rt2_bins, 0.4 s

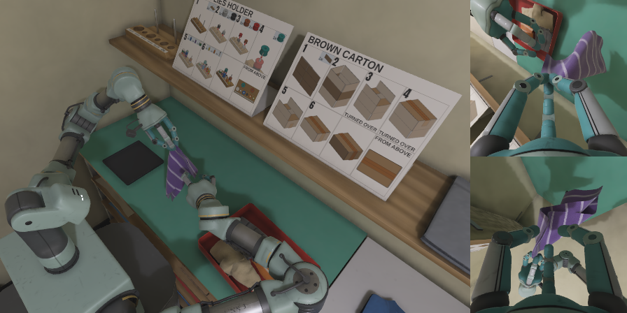R 444 78 265, 39 83 -40, -92 35 -17, 34, tips 0 -25 147, 22 13 146, -21 13 147. L 444 187 345, 19 -57 -80, -64 55 -55, 0, tips 0 7 148, 6 -2 148, -9 -5 149. Base. Camera 47 -437 1043, 53 46 -71, 70 -71 6

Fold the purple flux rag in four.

0 131 137 123 128 128 128 190 128 127 128 128 128 128 127 128 128 128 128 128 128 128 128 178 128 128 128 128 128 128 128 128 128 128 128 128
